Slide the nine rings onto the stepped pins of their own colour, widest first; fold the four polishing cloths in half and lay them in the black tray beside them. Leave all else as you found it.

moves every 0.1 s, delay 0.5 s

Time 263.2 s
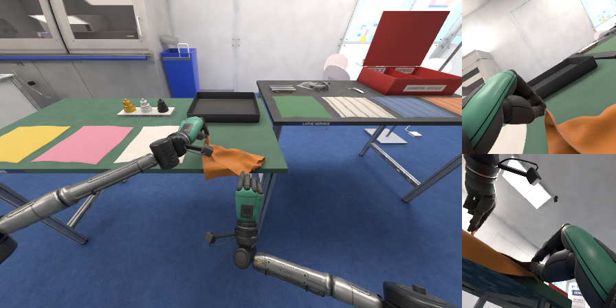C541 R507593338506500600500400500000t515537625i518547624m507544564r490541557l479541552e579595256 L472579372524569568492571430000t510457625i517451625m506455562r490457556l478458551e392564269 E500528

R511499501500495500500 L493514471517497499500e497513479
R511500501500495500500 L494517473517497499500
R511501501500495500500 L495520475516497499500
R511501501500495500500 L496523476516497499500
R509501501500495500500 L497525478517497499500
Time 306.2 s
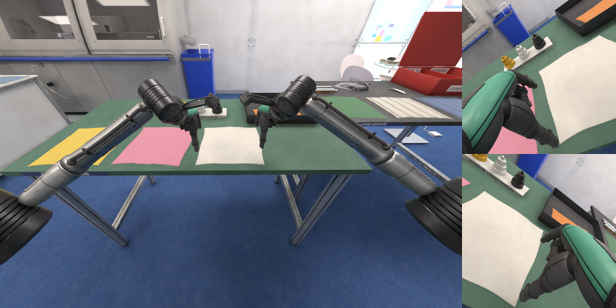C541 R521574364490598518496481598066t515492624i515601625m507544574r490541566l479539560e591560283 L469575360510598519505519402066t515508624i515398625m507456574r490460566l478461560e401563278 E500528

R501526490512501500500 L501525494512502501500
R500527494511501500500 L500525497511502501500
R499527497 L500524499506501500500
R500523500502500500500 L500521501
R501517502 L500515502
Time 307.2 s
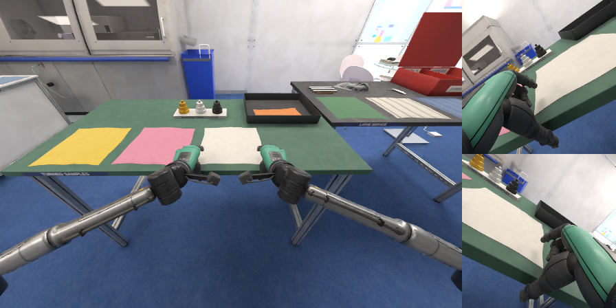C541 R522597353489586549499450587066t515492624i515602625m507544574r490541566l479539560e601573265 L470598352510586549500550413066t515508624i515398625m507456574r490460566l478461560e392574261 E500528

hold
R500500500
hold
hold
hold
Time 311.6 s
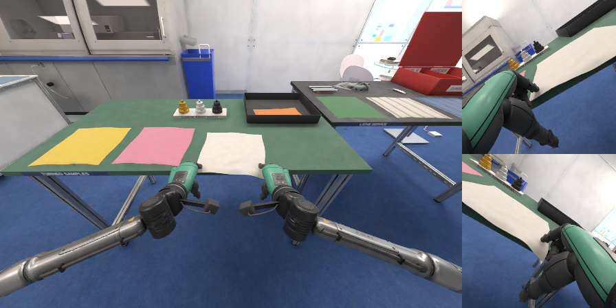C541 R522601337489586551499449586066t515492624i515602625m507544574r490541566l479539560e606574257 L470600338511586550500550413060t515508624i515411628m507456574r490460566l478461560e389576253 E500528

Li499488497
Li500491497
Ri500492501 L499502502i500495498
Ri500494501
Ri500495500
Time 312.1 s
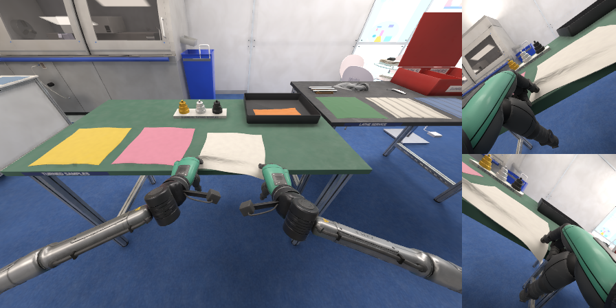C541 R522601338489585551499449586065t515492624i515600625m507544574r490541566l479539560e605574257 L470601343510586550500550413063t515508624i515404627m507456574r490460566l478461560e391577255 E500528

Ri500496500 Li500497499
Ri500498500
Ri500499500
Li500499499
Ri500500499
Ri500500499
Ri500501499 L500502499i500499499
Ri500502499 L500502498
R500503500 L500501496i500500499
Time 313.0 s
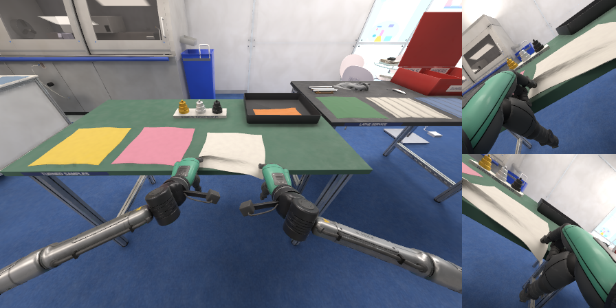C541 R522601337489585551499449586066t515492624i515601625m507544574r490541566l479539560e606574257 L469602344510586549500550413067t515508624i515397625m507456574r490460566l478461560e391577255 E500528

Ri501502498 L500501494
Ri501503498 L500501492
Ri501503498 L500501491
L500501491i499499499
Ri500503498 L500502492i499499499
Ri500503498 L501502494i499498499
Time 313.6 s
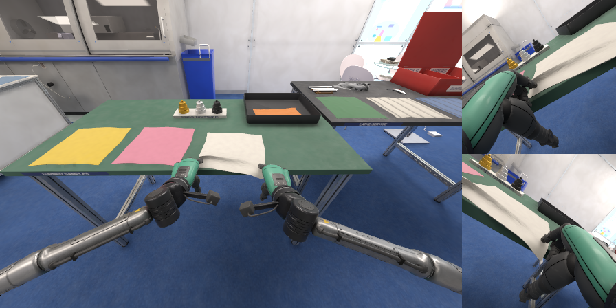C541 R522601337489586550499449586067t515492624i515602625m507544574r490541566l479539560e606574257 L469602342510586549500550413066t515508624i515398625m507456574r490460566l478461560e390577254 E500528

Ri500503498 L500501496i500498499
Ri500503498 L500501498i500498499
Ri500503498
Ri500503498 Li500498498
Ri500503498 Li500497498
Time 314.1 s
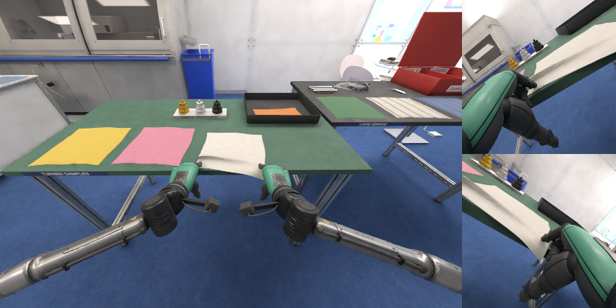C541 R522601337489586550499449586067t515492624i515604624m507544574r490541566l479539560e605574257 L469602338510586549500550413067t515508624i514397624m507456574r490460566l478461560e389577252 E500528

Ri500503498
Ri500503498 L501496500
Ri500503498 L502489500i501497498
Ri500503498 L503484502501500499500i501498499
Ri500503498 L502483504i501500500
Ri500503498 L500486511500500500500i500501500
Ri500503498 L500490520
Ri500503498 L500497523
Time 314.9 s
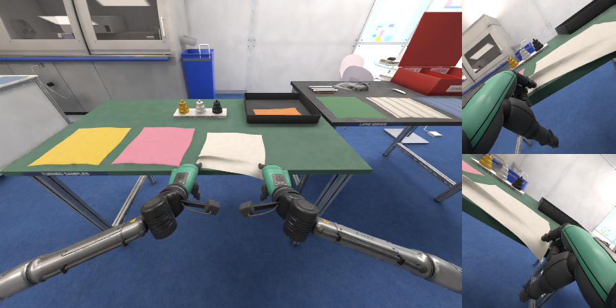C541 R522601337489586550499450586068t515492624i515605624m507544574r490541566l479539560e606574257 L470601337510587549500549413067t515508624i515397624m507456574r490460566l478461560e389577252 E500528

Ri500503498 L500502521
Ri500503498 L500508514e504500505
Ri500503498 L500512507
Ri500503498 L500514501
Ri500503498 L500514499
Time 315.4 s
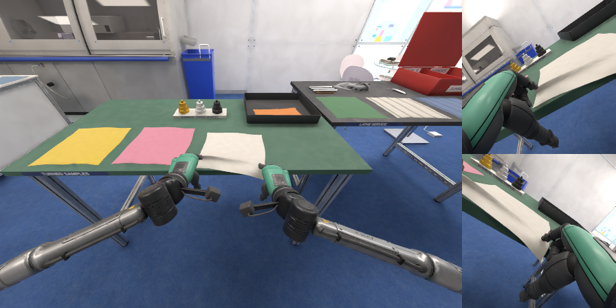C541 R522601337489586550499450586068t515492624i515605624m507544574r490541566l479539560e605574257 L470595343510586550501550413064t515508624i515402626m507456574r490460566l478461560e391576257 E500528

L500510499
Li499500500
hold
hold
hold
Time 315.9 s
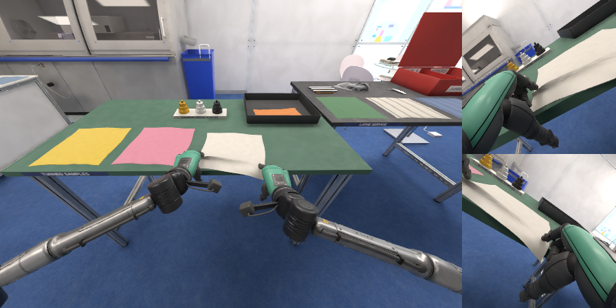C541 R522602337489586550499450586068t515492624i515605624m507544574r490541566l479539560e605574257 L470600348510586550501550414066t515508624i516398625m507456574r490460566l478461560e393578258 E500528

Ri499502498
Ri499502498
Ri499502498 L500501501
L500502500
L500503500
L500503500
Ri500502498
Ri500502498 L500503500
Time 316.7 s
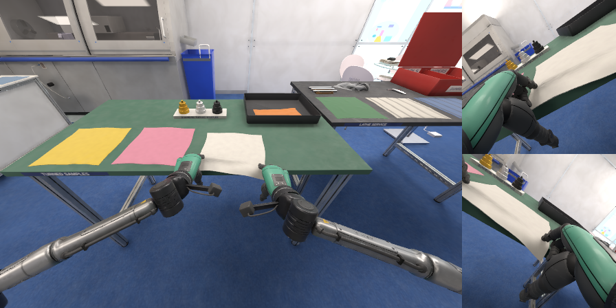C541 R522602337489586550499450586068t515492624i515605624m507544574r490541566l479539560e605574257 L470602348510586550501550413066t515508624i515399625m507456574r490460566l478461560e393578257 E500528

Ri500502498
Ri500502498 L500502498i501501500
Ri500502498 L500503496
L500502494i501503501
L501502492i500503501
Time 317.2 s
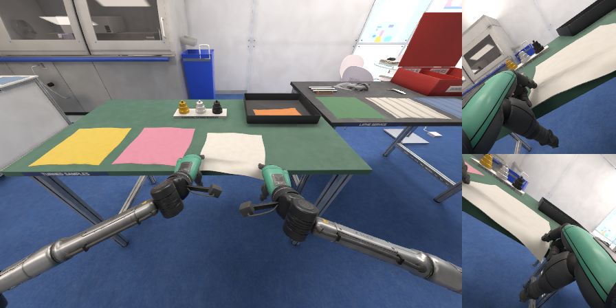C541 R522602337489586550499450587068t515492624i515605624m507544574r490541566l479539560e605574257 L470602348510586550501550414066t515508624i515398625m507456574r490460566l478461560e393578257 E500528

L501502491i500504501
L501503491
L500503491i500505501
Ri499502498 L500503490
Ri499502498 L500503490i500506501
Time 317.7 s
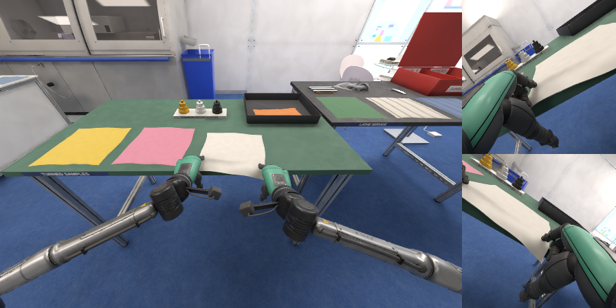C541 R522602337489586550499450586068t515492624i515605624m507544574r490541566l479539560e605574257 L470603346510586550501550414067t515508624i516397624m507456574r490460566l478461560e392579256 E500528

Ri499502498 L500503491
L500503491i500506501
L501503491
L501503491i499506501
L501503492i499505501
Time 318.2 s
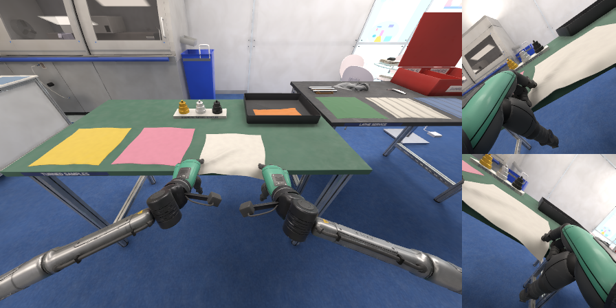C541 R522602337489586550499450586068t515492624i515605624m507544574r490541566l479539560e605574257 L470603342510586551501551414067t515508624i515397624m507456574r490460566l478461560e391579253 E500528

L500503494
Li500504500
Ri500502498 Li500503500
Li500503500
Li500503500
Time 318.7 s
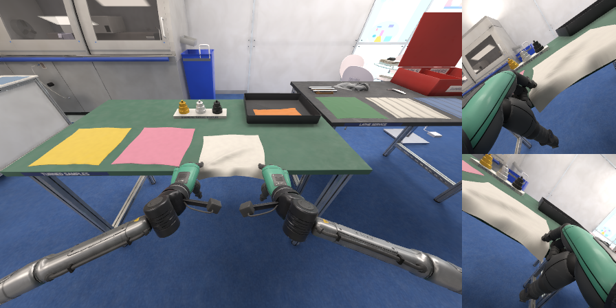C541 R522602337489586550499450586068t515492624i515605624m507544574r490541566l479539560e605574257 L471603338510586551501551414067t515508624i515397625m507456574r490460566l478461560e390579251 E500528

Li500502500
Li500502500
R500498500t500504500i500499500 L500501499t500496500i500501500
R500490500t500505500i500491501 L500492499t500495500
R500483500500500500500t500505500i500489501 L500485499t500495500i500501500
R499486499502500500500t500505500i500496500 L500487499502500500500t500495500
R499494498505500500500t500502500i499500500 L500495498505500500500t500497500i500501500
R499499498509499500500t500508501i500494501m500500499r500500499l500500499 L501499497509501500500t500492501i500507501m500500498r500500498l500500499
R499500498512499500500t500501500i500498500m499500500r500499500l499500500 L502500497512501500500t500499500i500500499m499500500r500500501l501500500
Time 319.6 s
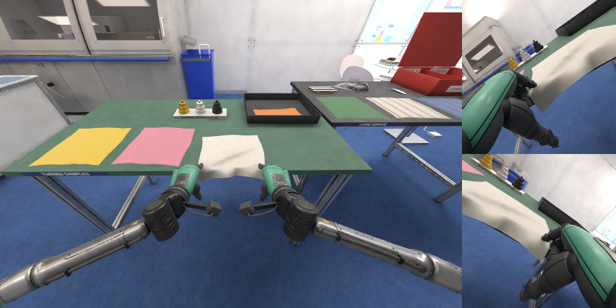C541 R522601337489586550499450587065t515494624i515603624m507544574r490541566l479539560e606574257 L471602337510586550501550414065t515506625i515397624m507456574r490460566l478461560e390578251 E500528

R498501498515499501500t500507501i501493501m500500499r500500499l500500499 L502501498515501499500r500500501
R498502498517499501500t500512500i500489500m500500497r500500497l500500498 L502503499517501499500i500493498m500500501r500500501l500500501
R498503499518499501500t500498500i500501500m500500501r500500501l501500500e498508491 L502505500518501499500i500495498e502508490
R498504500518499500500m500500501r500500501 L501506501518501499500i500496498
R499505501518499500500t500491499 L500506502518501500500i500495498
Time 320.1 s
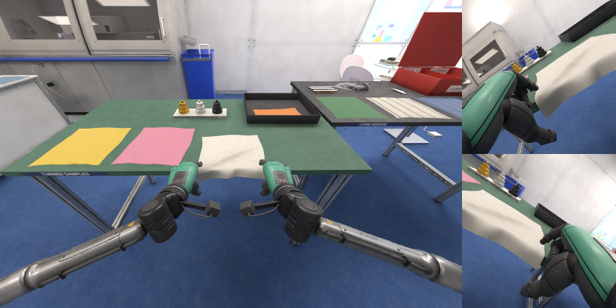C541 R521596337489581558499442581052t515501625i515593626m507544574r490541566l479539559e606575255 L471598336511581558500558419051t515498625i515409627m507456573r490460565l478461559e389579249 E500528

R499505501518499501500l500500501 L501506501518501500500t500493501i500498500m500500499r500500499l501500499
R499505501518498501500 L501506501518501499500t499500500i500494498m500501500r500501500l501500500
R499505502518498500500 L501506501518501499500t500501500i500496498r500501500
R499505502518499500500 L500506502518501500500i500499498m500500501r500500501
R499505502518499501500 L500506503518501500500i500503500
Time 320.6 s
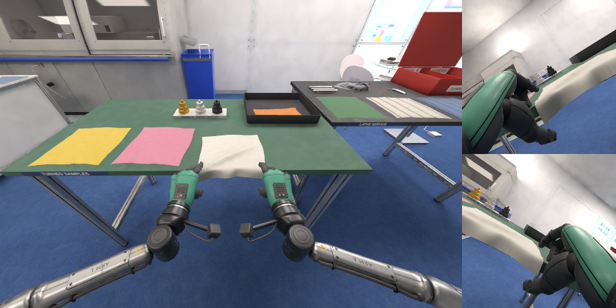C541 R520596337487559579499420560051t515502625i515592626m506544574r490540566l479539559e605579250 L471599337513559580500580440053t515500624i515407627m506456574r490460566l478461560e390583243 E500528

R499505502518499501500 L500506503518501499500t500496500i500504501r500499500
R499504503517499500500 L501505502517501499500t500488501i500511502m500500497r500500497l500500498
R499504502515499500500 L501505501514501500500t500498500i500503500m500500499r500500499l500500499
R499503501512499500500 L500503502512501500500t500494500i500508500m500500498r500500498l500499498
R499502501508499500500 L500502501508501500500t500508499i500495499m500500502r500500501l500500501
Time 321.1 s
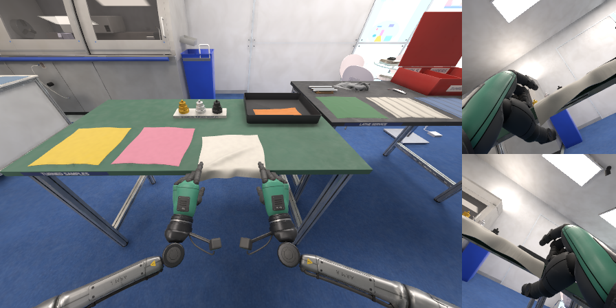C541 R520598339484527595499404527053t515500624i515593626m506544574r490540566l479539560e600585250 L472602339515527595499596473054t515499625i515404625m506457574r490460566l479461560e396588243 E500528

R500501501505500500500 L501502501505501500500
Li500494499
R500500500 L500500500
hold
hold
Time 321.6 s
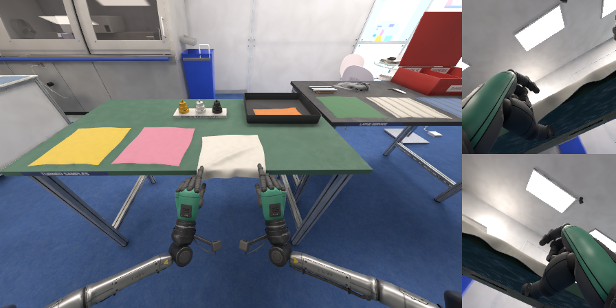C541 R519599340482503598500400503053t515500624i515593626m506544574r490540566l479539560e594588253 L472603340517503599500600497043t515493625i515413626m506456573r490460564l479461558e402591247 E500528

R502500505t500504500i500498500 L499499505t500496500i500504500
R504500510t500506500i500497500 L497498511t500495500i500506500
R503498511i500497500 L498496512t500495500
R501497509t500505500i500497500e499497507 L499494510t500495500i500506500
R500496505t500505500i500497500 L500492506t500495500i500506500
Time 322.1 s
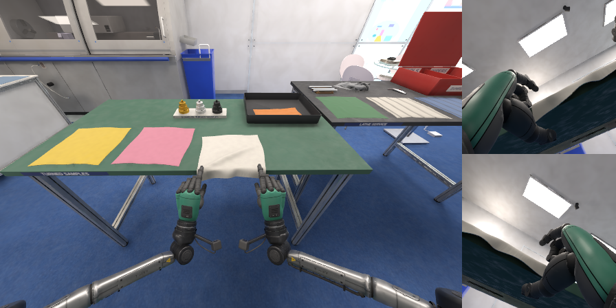C541 R520599341482501598500400501053t515500624i515593626m506544574r490540566l479539560e593589253 L472603340517501599500600499053t515500624i515407625m506456575r490460566l479461559e402592247 E500528

R500496501t500505500i500497500 L500492502t500495500i500506500
R500498497t500505500i500497500 L500495497t500496500i500505500
R500499495t500504500i500496500 L500497494t500496500i500505500
R500499494t500504500 L500499492t500496500i500505500
R500498494t500503500i500496500 L500499493i500505500
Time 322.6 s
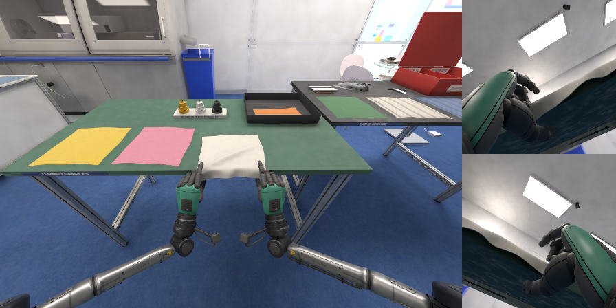C541 R521598345482500598500400500044t515507624i515589626m506544574r490540566l479539560e593588256 L472601345517501599500600499042t515493624i515415625m506456575r490460566l479461559e403591250 E500528

R500497495t500503500i500496500 L500497493t500496500i500505500
R500496496t500503500i500496500 L500495493t500496500i500505500
R500496497t500503500i500496500 L500494493t500496500i500505500
R500497498t500503500i500495500 L500494494t500496500i500505500
Rt500503500i500495500 L500496496t500496500i500505500
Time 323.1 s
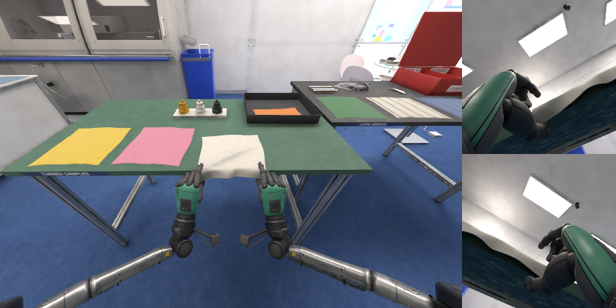C541 R521598343482501598500400501035t515514624i515584626m506544574r490540566l479539560e594587255 L472599342517501599500600499032t515487624i515423625m506456575r490460566l479461559e401590248 E500528

R500499499t500503500i500495500 L500498497t500496500i500505500
R500500499t500504500i500494500 Lt500496500i500505500
R500500499i500494500 L500500499t500495500i500505500
Rt500504500i500494500 Lt500495500i500505500
Rt500504500i500494500 Lt500495500i500505500
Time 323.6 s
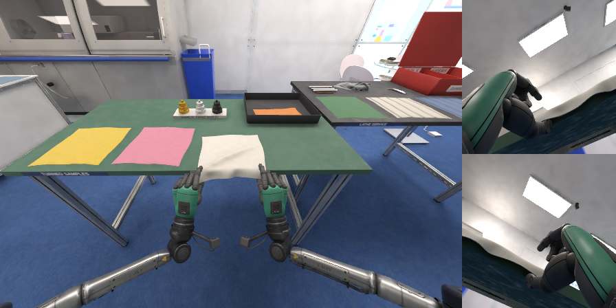C541 R521596341482501598500400501028t515518624i515577626m506544574r490540566l479539560e595587254 L472597339517502599500600499023t515481624i515430625m506456575r490460566l479461559e399590246 E500528

Rt500504500i500494500 Lt500495500i500505500
Rt500504500i500494500 Lt500495500i501505500
Rt500504500i500493500 Lt500495500i501505500
Rt500504500i500493500 Lt500495500i501505500
Rt500504500i501493500 Lt500495500i500505500
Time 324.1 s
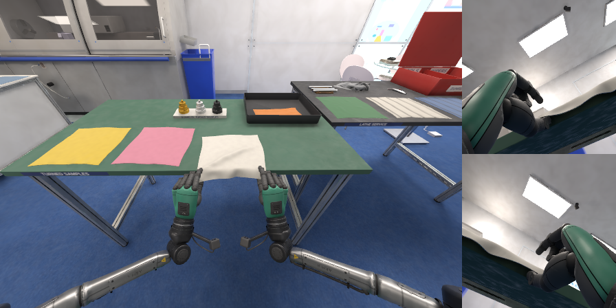C541 R521596341482501598500400501019t515523624i515569626m506544574r490540566l479539560e595587254 L472597339517501599500600499013t515475624i516438626m506456575r490460566l479461559e399590246 E500528

Rt500504500i501493500 Lt499495500i500505500
Rt500504500i501493500 Lt499495500i500505499
Rt500505500i501493499 Lt500495500i501506499
Rt500505500i501493498 Lt500495500i501505499
Rt500505500i501494498 Lt500494500
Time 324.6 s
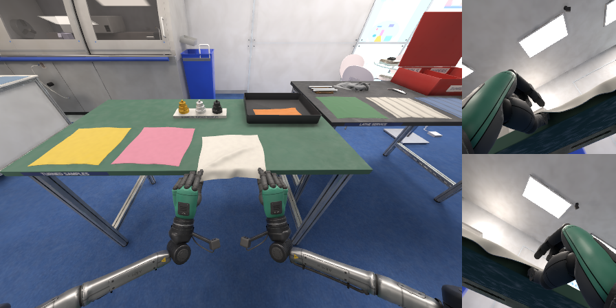C541 R521596341482501598500400501008t515528624i516559626m506544574r490540566l479539560e595587254 L472597339517501599500600499002t515468624i517445626m506456575r490460566l479461559e399590246 E500528

Rt500505500 Lt500493500
Rt500506500 Lt500494499i500503499
Rt500507499 Lt501488496i501510497m500500498r500500499l500500499
Rt500508499i500497499 Lt502481493i503516494m500500497r500500497l500500497
Rt500506498i500497499 Lt503477491i504520491l501500497
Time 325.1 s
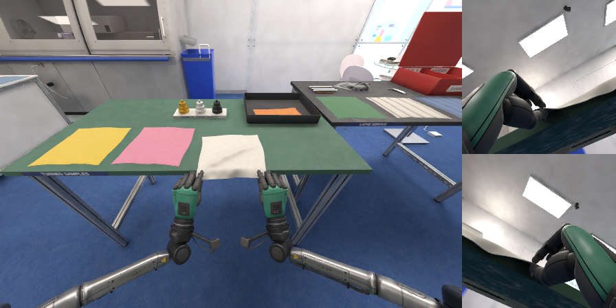C541 R521596341482501598500400501000t515534625i517550625m506544574r490540566l479539560e595587254 L472597339517501599500600499000t515464626i517449625m506456575r490460566l479461559e399590246 E500528

Rt501513496i501491497m500500498r500500498l500501498 Lm500500497r500500497
Rt502519493i503483493m500500497r500500497l501500497 Lm500500497r500500497l501499497
Rt502520492i503481492m500500497 Lm500500497
Rm500500497r500500497l501500497 Lm500500497r500500497
Ri502482492m500500497r500500497 Lm500500497r500500497l500500498
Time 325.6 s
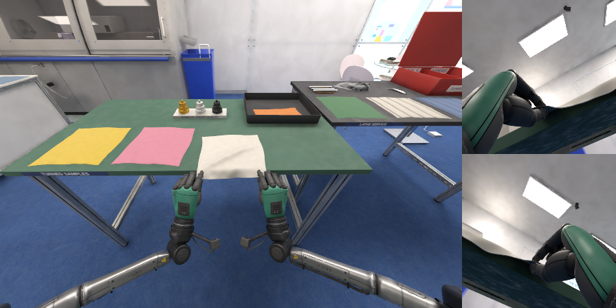C541 R521596341482501598500400501000t515537625i517552626m506544574r490540566l479539560e595587254 L472597339517501599500600499000t514462626i517450625m506456572r490460563l479461557e399590246 E500528

Rm500500497l500500498 Lm500500497l500500498
R500498500m500500497r500500497l500500498 L500498500m500500497r500499498
R500494501m500500497l500500498 L500494501m500500497l500499498
R501488502t503519493m500500497r500500497l500501498 L500488502r499499499
R501482504m500500497l500501498 L499481503m500499498r499499499
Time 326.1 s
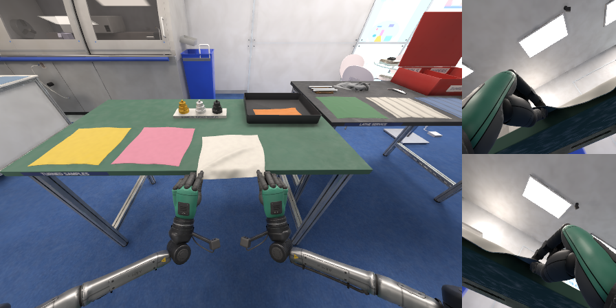C541 R521596341482501598500400501000t515539625i519551626m506544570r490540562l479539555e595587254 L472597339517501599500600499000t514462625i517450625m506456568r491460559l479460554e399590246 E500528

R501476506498500500500m500500497r499501498 L499475506498499500500l500499499
R501470510494500500500m500501498l500501499 L498470510494499500500r500499499e489489503
R502467512490500501500l500501499 L499467512490499500500r500498499e488487504
R502467514487501500500m500501499r500501499 L499466515488500500500
R501468516487501500500l500501499 L500468517487500500500
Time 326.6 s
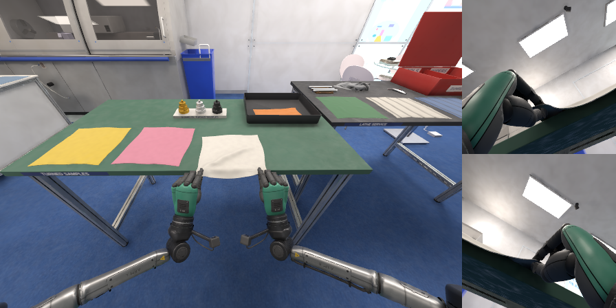C541 R521590342482501598500400501000t514539624i517551625m506544565r491540558l479540552e597585254 L471591340517502599500600498000t514462625i517450625m506456563r490459557l479459551e398588246 E500528

R501468518487500500500r500502499e507486509 L499470519487499500500
R501469519487500500500e506485512 L499471520487499500500
R501469520487500500500e503486515 L499470521487500500500
R501470519487501500500e501486516 L500470521487500500500
R501469518487501500500e500484518 L500469520487499500500
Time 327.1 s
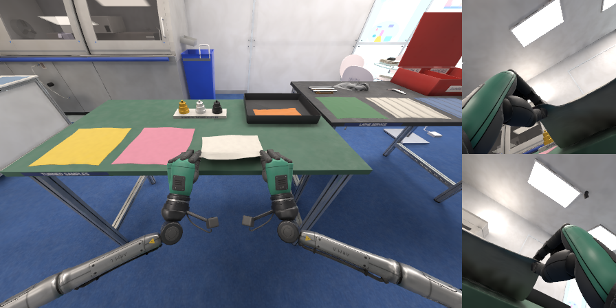C541 R521574350483521596500402521000t514539624i517551625m506545563r490542556l478542551e602580255 L471575348516521596500598479000t514462625i517450625m506455563r490457556l478458551e393583249 E500528

R501467517487500500500e499481520 L500467518486499500500
R500467515486500500500e498479521 L499467516486499500500
R500465513486501500500e497477521 L499466514487500500500t503479492
R500465511487501500500e495476521 L499465511487500500500
R500465509487500500500e494476521 L500464509487499500500
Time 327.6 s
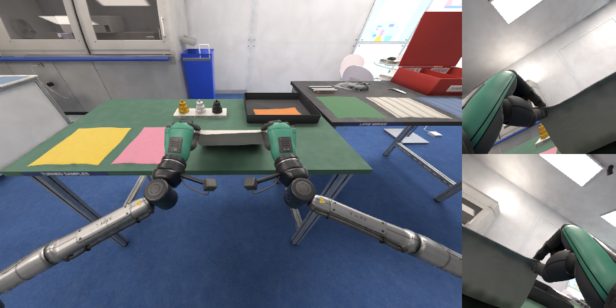C541 R521560359484541590500409541000t513539624i517551625m506545563r490543556l478542551e603571263 L471561358515541590500591459000t514461625i517449625m506455563r490457556l478458551e393577258 E500528

R501465509486500500500e493475521 L500464509487499500500
R501465509486500500500e490474521 L500465509486500500500
R500465509487500500500e487474521 L500464509486500500500
R499466508488500501500e486475520 L500466508488500500500
R500472507489500500500e486478516 L500472506490500500500
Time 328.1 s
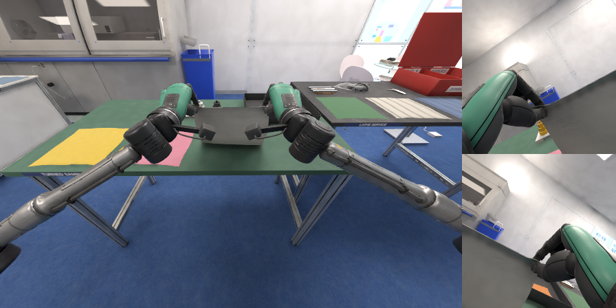C541 R521543365485561578499421562000t513539624i517551625m506545563r490543556l478542551e601560275 L471544365514561578501578438000t514461625i517449625m506455563r490457556l478458551e395565272 E500528

R500478505492500500500e488482512 L500478505492500500500
R500484503495500500500 L500484503494500500500
R500492501497500500500 L501491501
R500495500 L500495500499500500500
hold
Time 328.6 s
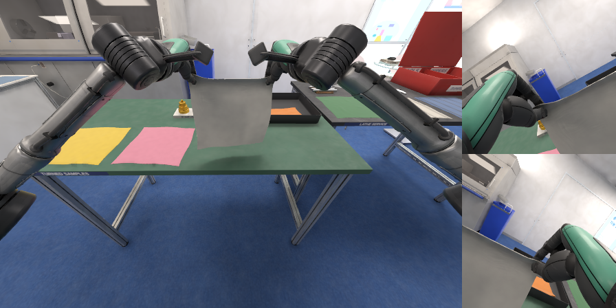C541 R521526369485578561499438579000t513539624i517551625m506545563r490543556l478542551e594547285 L470527369514577562501562422000t514461625i517449626m506455563r490457556l478458551e401551283 E500528

hold
L500499500
R500500500
hold
hold
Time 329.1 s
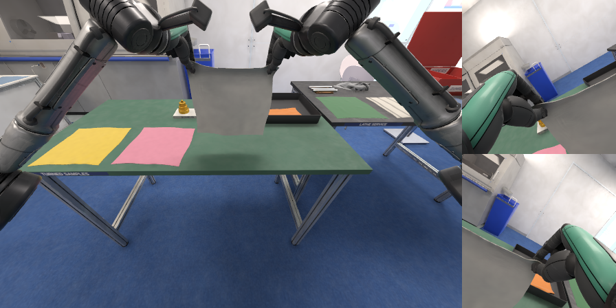C541 R521522370485581557499442582000t513539624i517551625m506545563r490543556l478542551e592543287 L470523370514581557501557418000t514461625i517449626m506455563r490457556l478458551e404548286 E500528

hold
hold
hold
hold
B501499500
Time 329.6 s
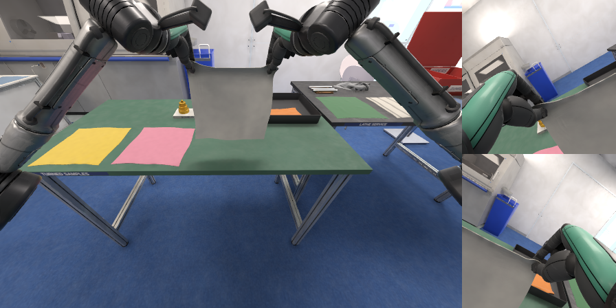C541 R521522370485581557499442581000t513539624i517550625m506545563r490543556l478542551e592543287 L470523370514581557501558418000t514461625i517449626m506455563r490457556l478458551e404547286 E500528

B504496500
B509493500
B513490500
R501502502499500500500 B516487500
B519483500
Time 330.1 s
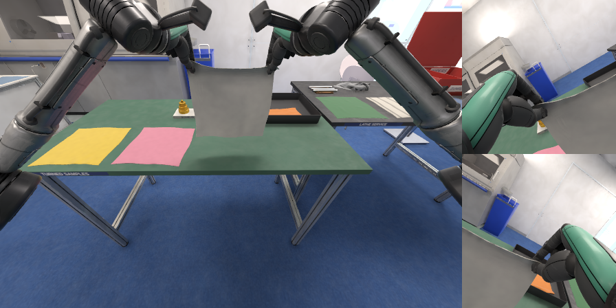C541 R521522370485581557499442581000t512539625i517550625m506545563r490543556l478542551e592543287 L470523370514581557501558418000t514461625i517449626m506455563r490457556l478458551e404548286 E500528

R501499500 B523480500
B526478500
B529476499
B532474499
B534472500
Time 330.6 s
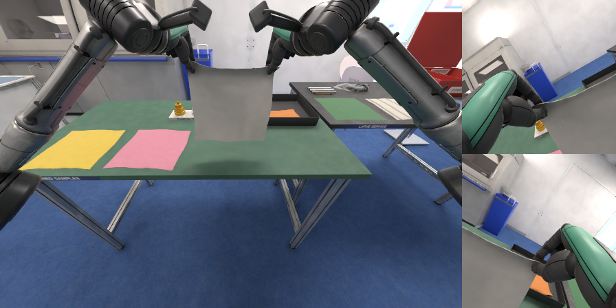C541 R521522370485581557499443582000t512539624i517550625m506545563r490543556l478542551e591543286 L470523370514581557501558418000t514461625i517449626m506455563r490457556l478458551e403548285 E500528

B536471500
B537469500
B538468500
B538468500
B538468499
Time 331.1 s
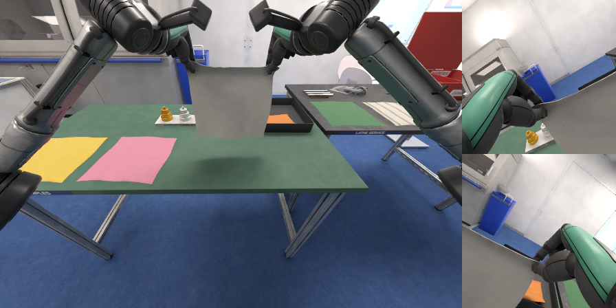C541 R521522370485581557499443582000t512539624i517550625m506545563r490543556l478542551e592543287 L470523370514581557501558418000t514461625i517449626m506455563r490457556l478458551e404548286 E500528

B538468499
B538469500
B537469500
B535470500
B533472500
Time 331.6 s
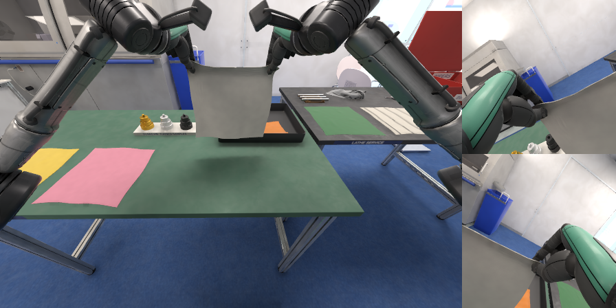C541 R521522370485581557499443582000t512539624i517550625m506545563r490543556l478542551e592543287 L470523370514581557501558418000t514461625i517449626m506455563r490457556l478458551e404547286 E500528

B531475499
B529477499
B526479500
B522481500
B519484500
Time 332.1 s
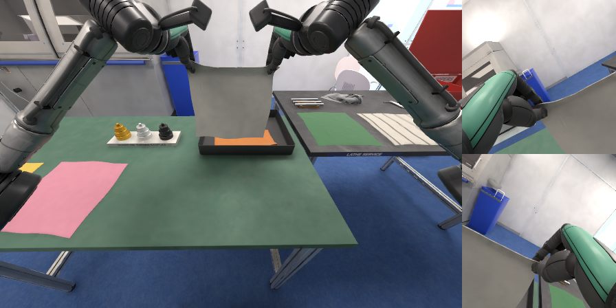C541 R521522370485581557499443582000t512539624i517550625m506545563r490543556l478542551e592543287 L470523370514581557501557418000t514461625i517449626m506455563r490457556l478458551e404547286 E500528

B515487500
B512490500
B508493500
hold
hold
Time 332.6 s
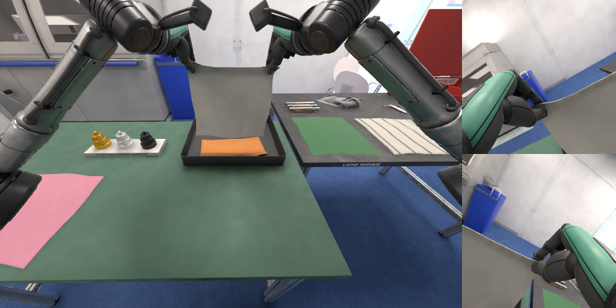C541 R521522370485581557499443582000t512539624i517550625m506545563r490543556l478542551e592543287 L470523370514581557501557418000t514461625i517449626m506455563r490457556l478458551e404547286 E500528

hold
hold
hold
hold
hold
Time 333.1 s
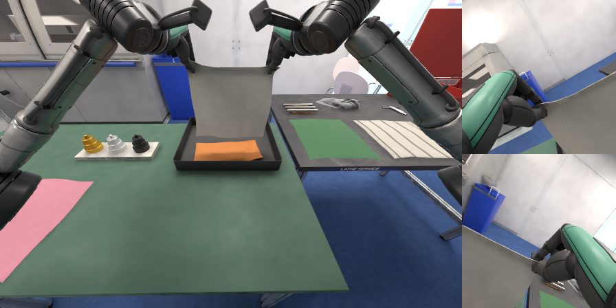C541 R521522370485581557499443582000t512539624i517550625m506545563r490543556l478542551e592543287 L470523370514581557501557418000t514461625i517449626m506455563r490457556l478458551e404547286 E500528

hold
hold
hold
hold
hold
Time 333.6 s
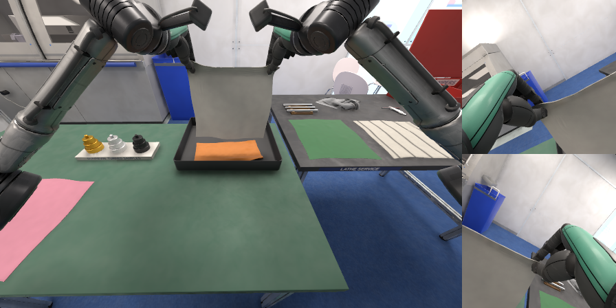C541 R521522370485581557499443582000t512539624i517550625m506545563r490543556l478542551e592543287 L470523370514581557501558418000t514461625i517449626m506455563r490457556l478458551e404548286 E500528

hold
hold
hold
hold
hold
